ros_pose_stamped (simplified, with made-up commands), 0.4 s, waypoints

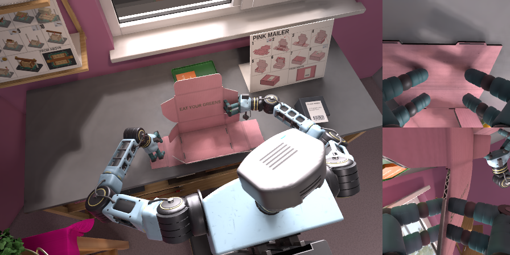R 551 -70 901, 34 93 -16, -85 38 36, 0, tips 19 -6 107, 19 7 108, -19 5 107, -19 -8 107. L 447 256 788, 0 -36 -93, 100 -2 0, 40, tips 19 28 113, 19 -28 113, -19 -28 113, -19 29 113. Base. Camera -7 205 1956, 41 -9 -91, -24 -97 -1
right_pose: {position: {x: 0.5511, y: -0.0701, z: 0.9014}, orientation: {x: -0.311, y: 0.695, z: 0.464, w: 0.453}}
right_gripper: {position: 0.0000}
right_thumb: {thumb_x: 0.0186, thumb_y: -0.0057, thumb_z: 0.1068}
right_index: {index_x: 0.0186, index_y: 0.0072, index_z: 0.1082}
right_middle: {middle_x: -0.0186, middle_y: 0.0050, middle_z: 0.1070}
right_ring: {ring_x: -0.0186, ring_y: -0.0077, ring_z: 0.1072}
left_pose: {position: {x: 0.4468, y: 0.2556, z: 0.7880}, orientation: {x: 0.702, y: 0.688, z: -0.130, w: 0.130}}
left_gripper: {position: 0.0402}
left_thumb: {thumb_x: 0.0186, thumb_y: 0.0283, thumb_z: 0.1128}
left_index: {index_x: 0.0186, index_y: -0.0281, index_z: 0.1125}
left_middle: {middle_x: -0.0186, middle_y: -0.0281, middle_z: 0.1134}
left_ring: {ring_x: -0.0186, ring_y: 0.0289, ring_z: 0.1133}
base: {forward: 0.0000, left: 0.0000, turn_left: 0.000}

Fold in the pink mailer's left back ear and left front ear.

right_pose: {position: {x: 0.5183, y: -0.0696, z: 0.9092}, orientation: {x: -0.408, y: 0.611, z: 0.414, w: 0.537}}
right_thumb: {thumb_x: 0.0186, thumb_y: 0.0043, thumb_z: 0.0985}
right_index: {index_x: 0.0186, index_y: -0.0104, index_z: 0.0916}
right_middle: {middle_x: -0.0186, middle_y: -0.0102, middle_z: 0.0928}
right_ring: {ring_x: -0.0186, ring_y: 0.0081, ring_z: 0.0926}
left_pose: {position: {x: 0.4470, y: 0.2548, z: 0.7825}, orientation: {x: 0.701, y: 0.688, z: -0.132, w: 0.133}}
left_gripper: {position: 0.0466}
left_thumb: {thumb_x: 0.0186, thumb_y: 0.0321, thumb_z: 0.1148}
left_index: {index_x: 0.0186, index_y: -0.0323, index_z: 0.1155}
left_middle: {middle_x: -0.0186, middle_y: -0.0283, middle_z: 0.1133}
left_ring: {ring_x: -0.0186, ring_y: 0.0291, ring_z: 0.1133}
base: {forward: 0.0001, left: -0.0003, turn_left: 0.000}
